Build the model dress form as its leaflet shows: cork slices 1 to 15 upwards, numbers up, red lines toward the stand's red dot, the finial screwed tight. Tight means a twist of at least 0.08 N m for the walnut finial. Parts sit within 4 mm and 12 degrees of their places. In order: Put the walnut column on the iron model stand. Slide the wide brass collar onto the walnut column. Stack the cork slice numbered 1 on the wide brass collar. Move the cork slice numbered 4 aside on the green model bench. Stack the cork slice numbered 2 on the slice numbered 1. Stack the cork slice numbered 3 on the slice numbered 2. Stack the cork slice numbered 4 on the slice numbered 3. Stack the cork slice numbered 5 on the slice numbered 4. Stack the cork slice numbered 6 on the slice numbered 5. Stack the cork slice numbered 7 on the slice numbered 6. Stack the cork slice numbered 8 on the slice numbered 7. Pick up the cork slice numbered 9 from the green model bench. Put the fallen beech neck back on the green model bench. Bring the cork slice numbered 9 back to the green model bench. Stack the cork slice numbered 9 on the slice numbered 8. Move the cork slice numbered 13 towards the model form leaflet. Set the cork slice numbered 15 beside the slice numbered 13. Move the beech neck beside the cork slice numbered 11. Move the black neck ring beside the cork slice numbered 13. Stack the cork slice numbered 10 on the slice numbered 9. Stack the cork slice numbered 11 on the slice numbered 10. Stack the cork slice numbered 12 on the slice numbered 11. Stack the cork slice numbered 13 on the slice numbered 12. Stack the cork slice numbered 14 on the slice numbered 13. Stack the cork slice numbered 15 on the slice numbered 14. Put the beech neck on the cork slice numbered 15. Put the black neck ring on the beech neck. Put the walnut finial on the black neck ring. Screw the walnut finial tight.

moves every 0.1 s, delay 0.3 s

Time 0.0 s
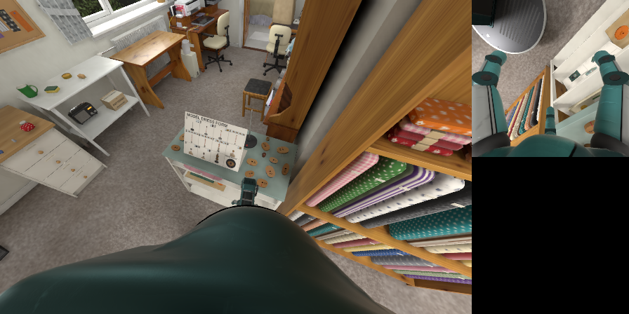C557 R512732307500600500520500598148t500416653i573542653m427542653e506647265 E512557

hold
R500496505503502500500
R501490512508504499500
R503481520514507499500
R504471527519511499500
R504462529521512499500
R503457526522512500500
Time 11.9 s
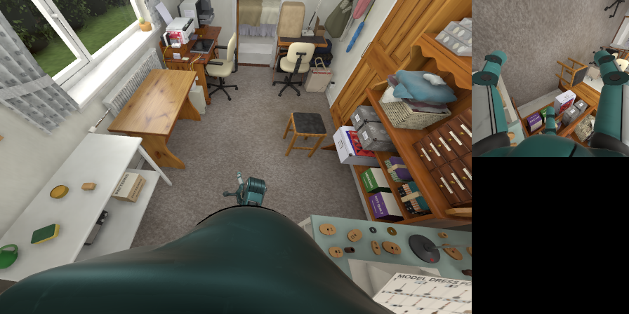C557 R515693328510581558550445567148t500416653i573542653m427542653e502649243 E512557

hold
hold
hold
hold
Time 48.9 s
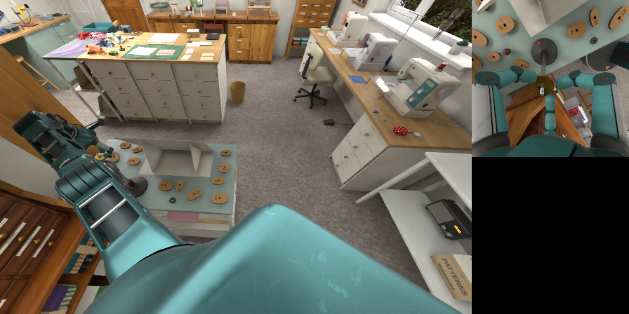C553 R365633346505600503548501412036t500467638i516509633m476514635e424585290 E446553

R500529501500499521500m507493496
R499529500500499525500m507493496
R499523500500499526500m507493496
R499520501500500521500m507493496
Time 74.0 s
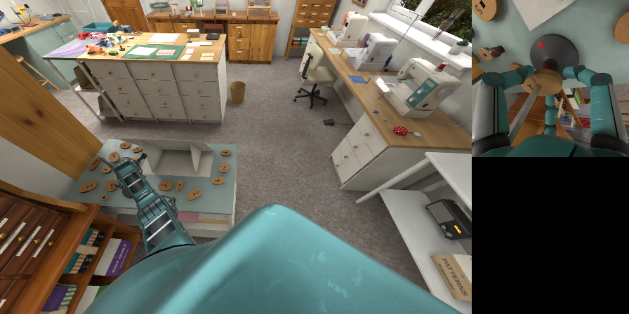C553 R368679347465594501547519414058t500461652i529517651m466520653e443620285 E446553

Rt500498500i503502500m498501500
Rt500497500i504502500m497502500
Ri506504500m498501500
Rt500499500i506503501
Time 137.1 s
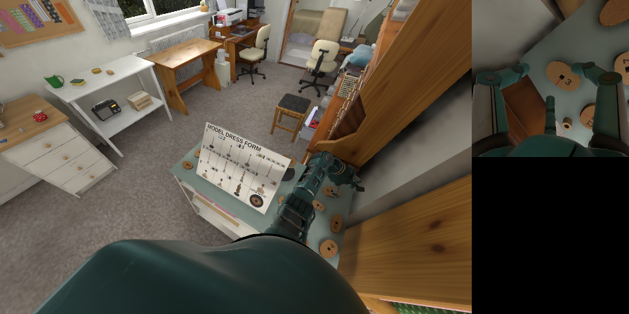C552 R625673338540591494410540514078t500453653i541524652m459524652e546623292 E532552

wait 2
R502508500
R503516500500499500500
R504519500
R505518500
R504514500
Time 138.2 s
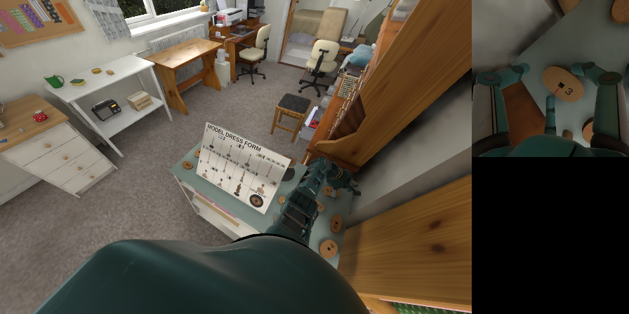C552 R627682338540591494409540513078t500453653i541524652m459524652e548620294 E532552

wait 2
Rt500506500i495497500m505497500
Rt500511500i490494500m510494500
Rt500512500i490494500m510494500
Rt500505500i495497500m504498500
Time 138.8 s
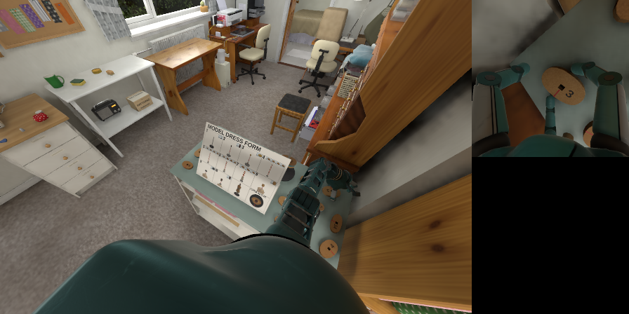C552 R628683339540591494409540513077t500453653i541524652m459523652e549619295 E532552

Ri498499500
Rt500502499i494497499m506496499
hold
Rm506496498
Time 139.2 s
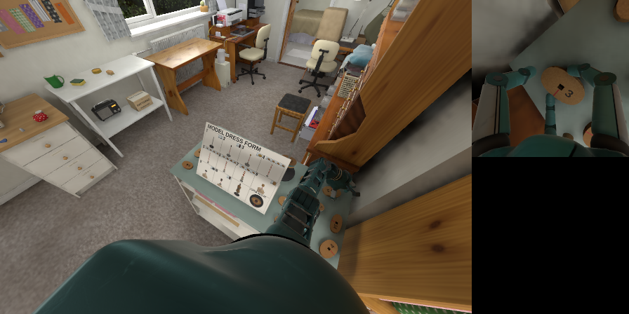C552 R628684339540591494409540513060t500466652i535520653m465520653e549619295 E532552

hold
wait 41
R501498500
R501495500
R500489500
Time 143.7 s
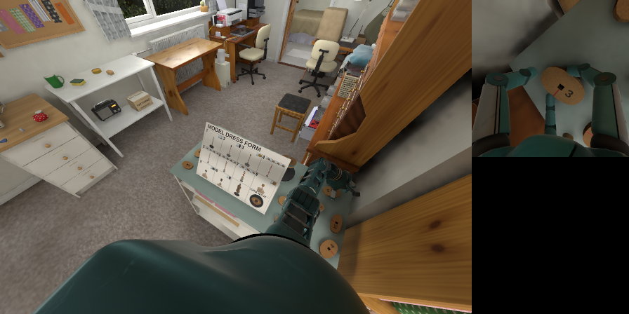C552 R628684338540591494409540513059t500467652i535520652m466520652e549619295 E532552

R500484500
R500482500
R500482499
R500485500
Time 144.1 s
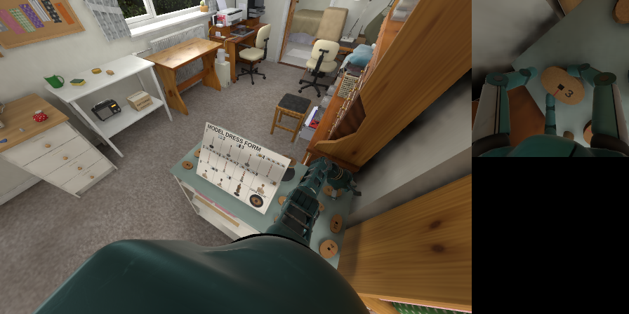C552 R628681338540591494409540513059t500467652i535520653m466520652e548620294 E532552

R500490500
R500494500
R500497500
hold
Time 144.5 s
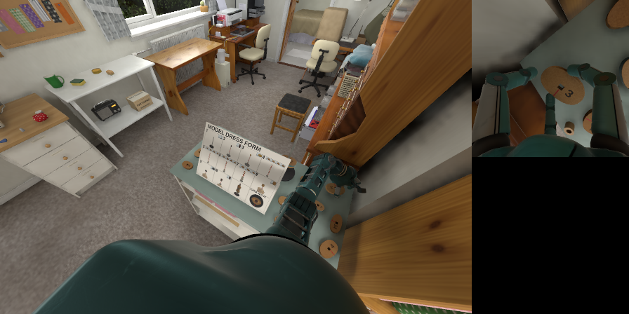C552 R628674338540591494409540513059t500467652i535520653m466520652e547622293 E532552

hold
hold
hold
hold
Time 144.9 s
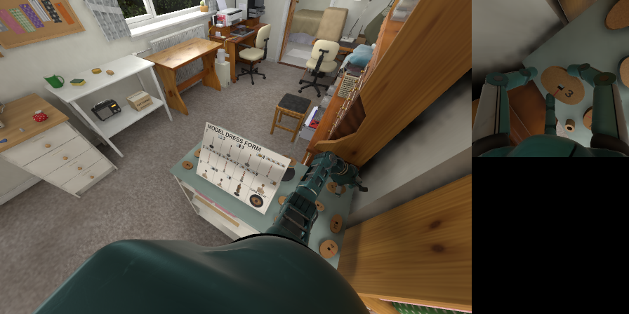C552 R628672338540591495409540513059t500467652i535520653m466520652e547622293 E532552

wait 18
R498501503506502501500
R496501507513504503500
R495500512520507505500
R493498516526509507500
R492495518529509508500
R492491518529509508500
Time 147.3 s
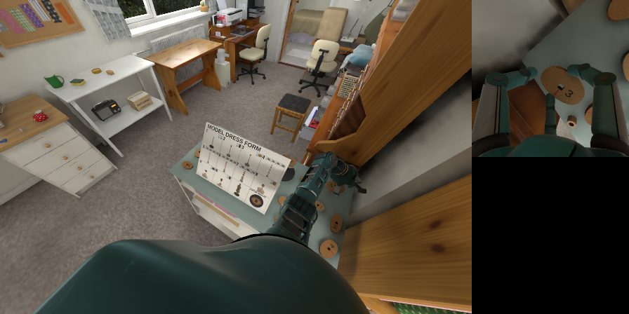C552 R627673340538592502409537519059t500467652i535520653m466520652e547623291 E532552

R491487518528509508500
R490483518528508509500
R490478517529507510500
R489475516529507511500
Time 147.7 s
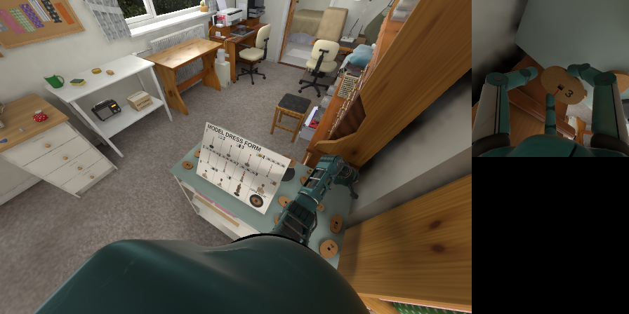C552 R624671348531589534410515542059t500467652i535520653m466520652e546627287 E532552

R486470516529505512500
R483465517529503512500
R480459517528501513500
R476456518527498513500
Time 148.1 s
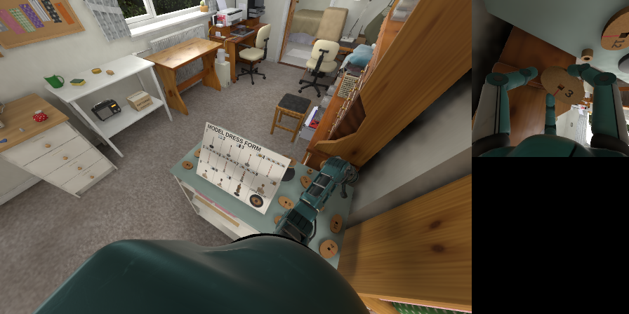C552 R619661357525571566416482552059t500467652i535520653m466520652e545631282 E532552

R473456522524496512500
R470460528519496512500
R469468537512496511500
R470476545507496509500
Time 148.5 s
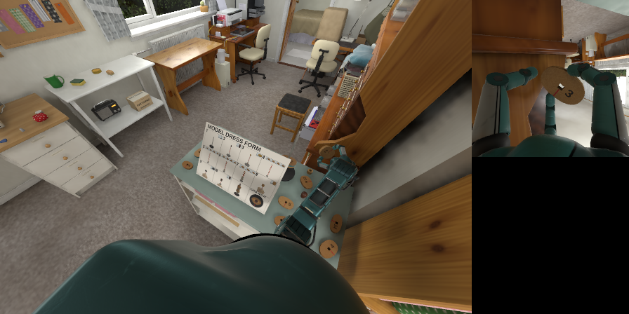C552 R609641366515538591425444536059t500467652i535520653m466520652e543635278 E532552

R476480551503498508500
R483480554501501509500
R493475553501505513500
R502470549502508517500
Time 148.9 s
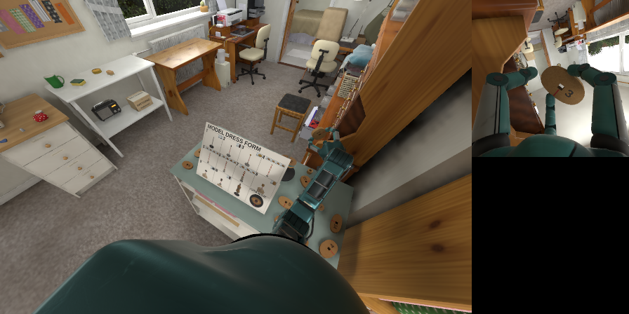C552 R597629380506525597433430522059t500467652i535520653m466520652e543631284 E532552

R506473538503511522500
R507482526503513525500
R505491516502515527500
R503497509501515527500
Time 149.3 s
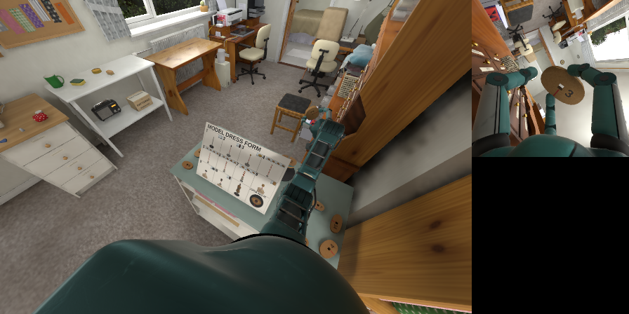C552 R593618403507523597448418524059t500467652i535520653m466520652e546615300 E532552

R501502505500515527500
R500504502499516527500
R498504500498516527500
R497504498498516527500
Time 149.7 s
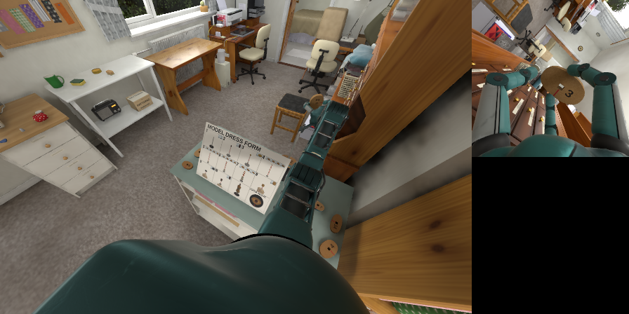C552 R596613411518525595489404527059t500467652i535520653m466520652e549602308 E532552

R495501496497516527500
R494498495496516527500
R493494494496515527500
R493491492496515527500
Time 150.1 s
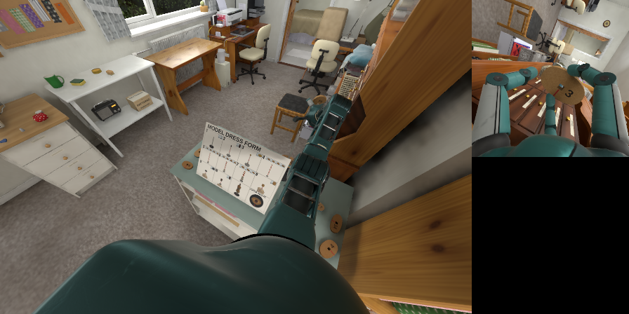C552 R595615411529536589534409526059t500467652i535520653m466520652e550595311 E532552

R492487490496515527500
R491484489495514527500
R490482486494514527500
R489481484492514527500
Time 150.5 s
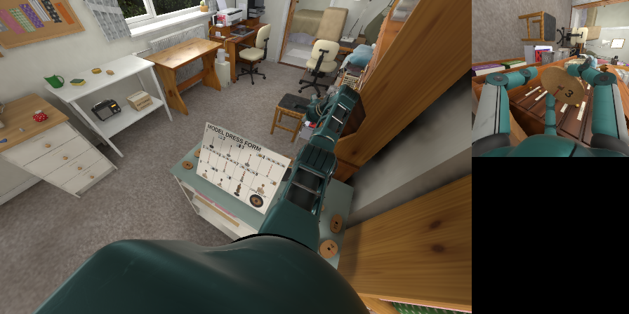C552 R592614409530553579571432518059t500467652i535520653m466520652e552587312 E532552

R490483480491513527500
R491486477490513526500
R492491473488513525500
R493494471486513525500
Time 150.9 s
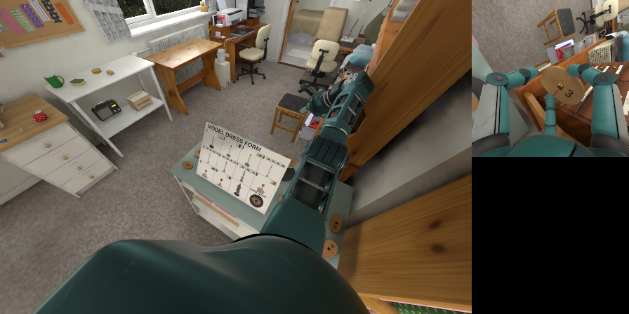C552 R588607403521571568594467504059t500467652i535520653m466520652e555579312 E532552

R494497468485513525500
R494498466484513524500
R494498464483512523500
R493496464483511523500
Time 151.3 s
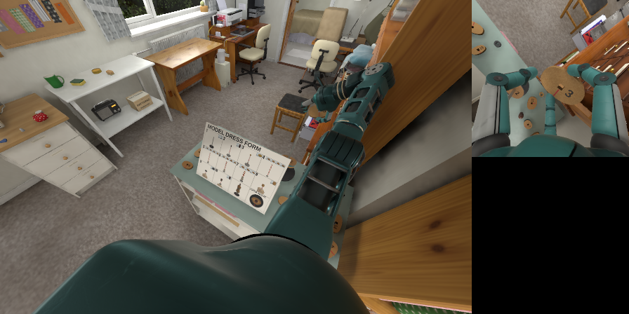C552 R584603391504586551599504487059t500467652i535520653m466520652e560574310 E532552

R494495469485508519500
R495496476488506514500
R496497485492504510500
R498498491495502506500
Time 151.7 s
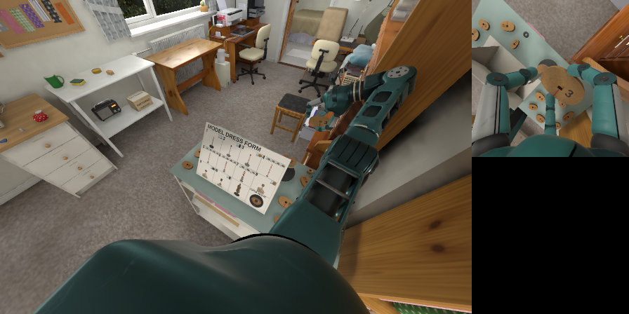C552 R580602376480593531589531465059t500467652i535520653m466520652e565574305 E532552

R499499495
R499499498499500501500
hold
hold
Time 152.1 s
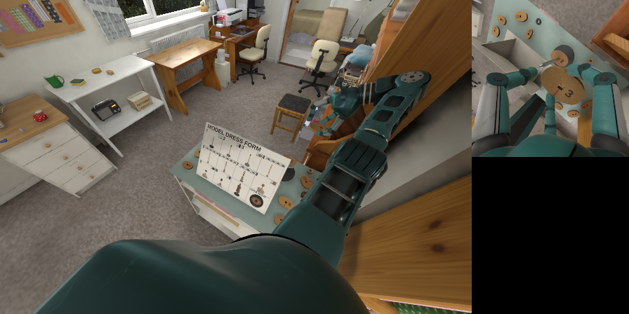C552 R578600368466592521580539455059t500467652i535520653m466520652e567574303 E532552

hold
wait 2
R498500501
R488502505
R477504510
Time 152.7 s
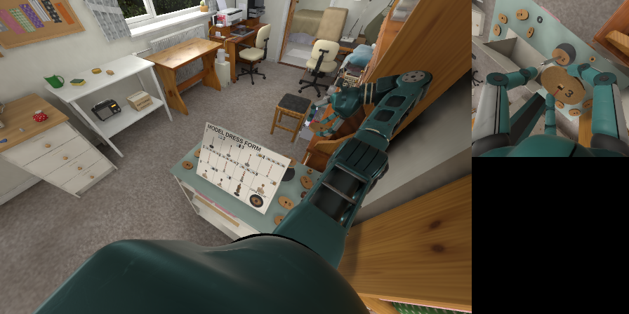C552 R578600367466592520580540455059t500467652i535520653m466520652e567573303 E532552

R472508512
R472510512
R478510509
R486507506500500500500
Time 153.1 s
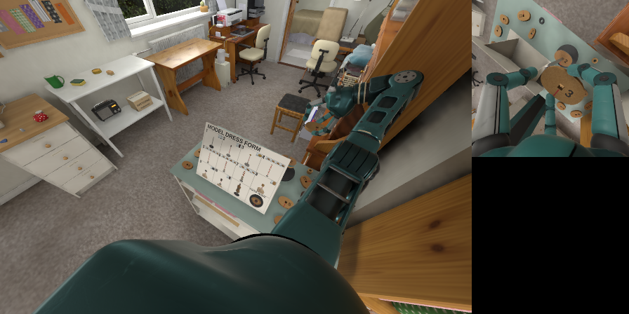C552 R573601369466592520580540455059t500467652i535520653m466520652e565578305 E532552

R493504503
R496503501
R498504500
R500505500
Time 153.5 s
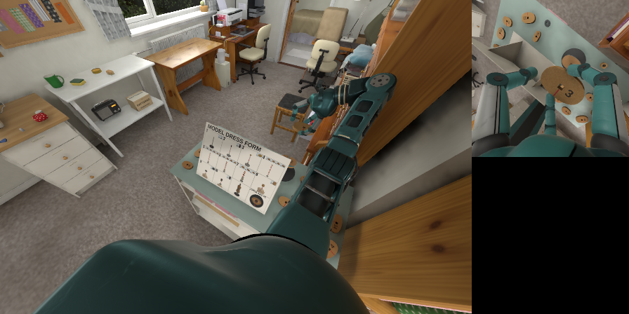C552 R564605373466592520580539455059t500467652i535520653m466520652e560586307 E532552

R500507500
R500509500
R500510500
R500512500
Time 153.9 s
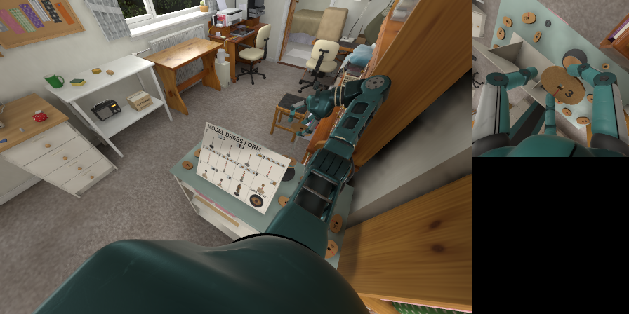C552 R563607374466592520580539455059t500467652i535520653m466520652e559587307 E532552

R500514500
R500517500
R500524500
R501530500
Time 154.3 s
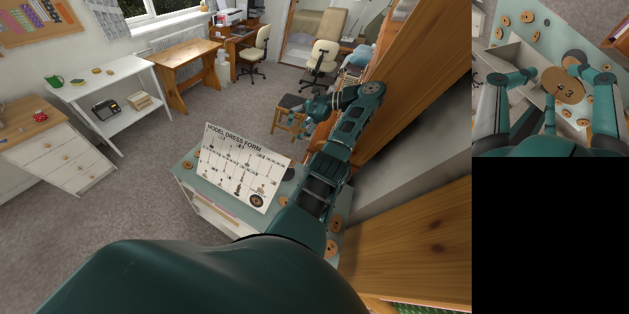C552 R563611374466592520580539455059t500467652i535520653m466520652e558590307 E532552

R501530500
R500526500499500499500
R499523500498500495500
R498520501495500490500
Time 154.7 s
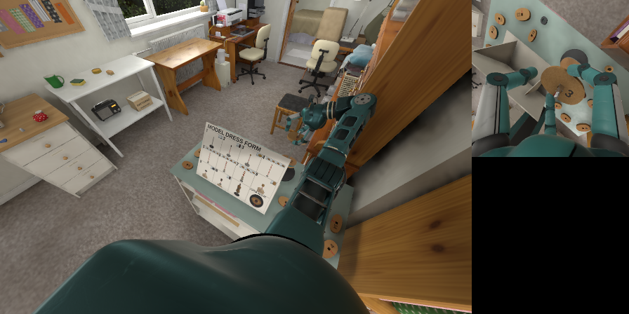C552 R563621374466592520580539455059t500467652i535520653m466520652e557595305 E532552

R496513502491500484500
R495507502488500478500
R495504503486500475500
R496504502485500474500
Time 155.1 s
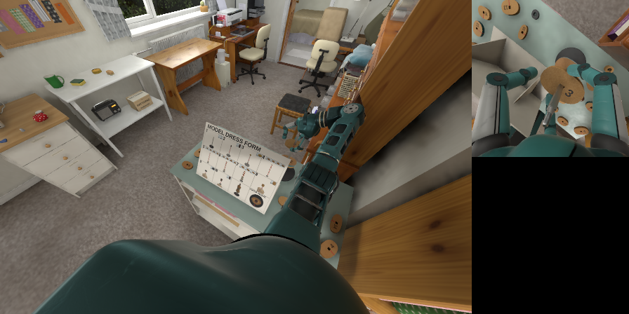C552 R563632374475596514583529453059t500467652i535520653m466520652e553599307 E532552

R497504502486500475500
R497505502486500475500
R498505501486500474500
R498505501488500477500
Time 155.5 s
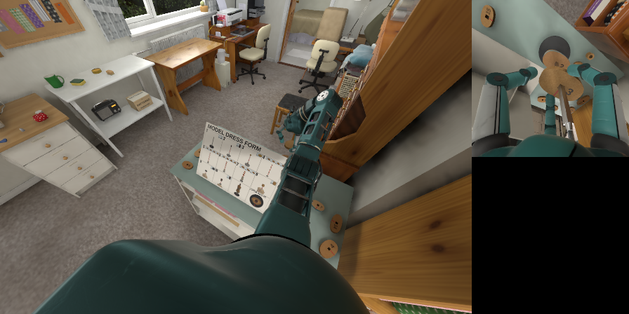C552 R562634374506600497587493451059t500467652i535520653m466520652e545598313 E532552

R499501500495500490500
R501497500502500504500
R502499499506500509500
R502503499505500509500
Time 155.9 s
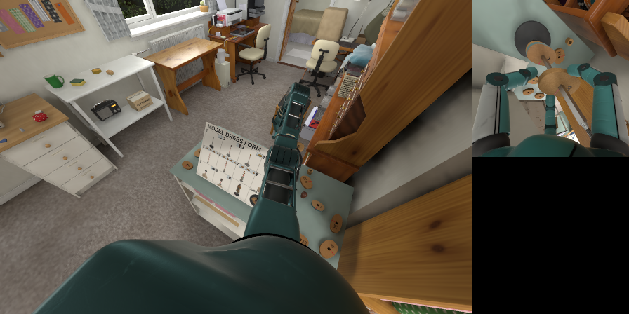C552 R562636374540589477577454457059t500467652i535520653m466520652e532595319 E532552

R500513499503500505500
R500522500
R500533500
R500538500
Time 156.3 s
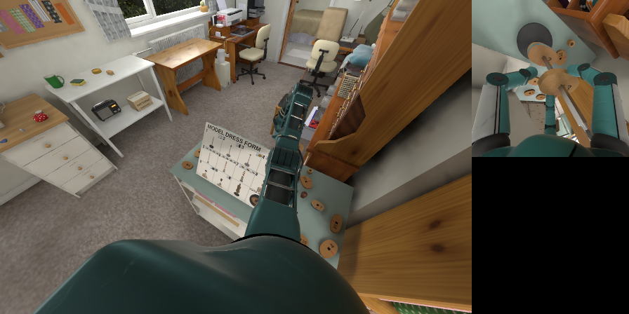C552 R562637374533593482581463455059t500467652i535520653m466520652e535596318 E532552

R500535500
R500527500
R500519500
R500513500
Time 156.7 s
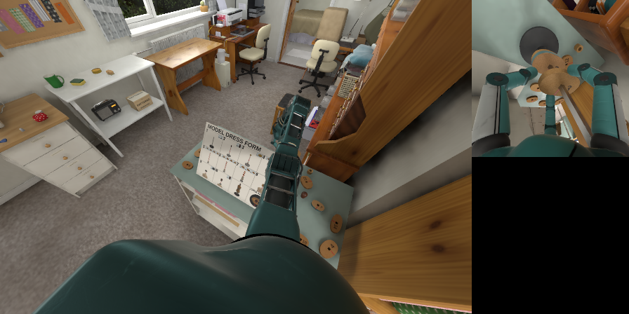C552 R562649374532593483581464454059t500467652i535520653m466520652e535601315 E532552

R500510500
R500509500
R501505500
hold
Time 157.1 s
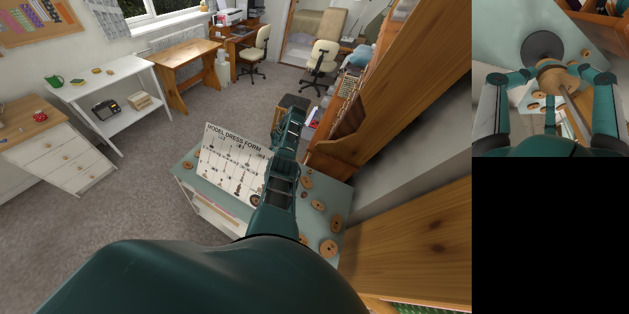C552 R562658374532593483581464454059t500467652i535520653m466520652e535603315 E532552

R500500500
hold
hold
hold
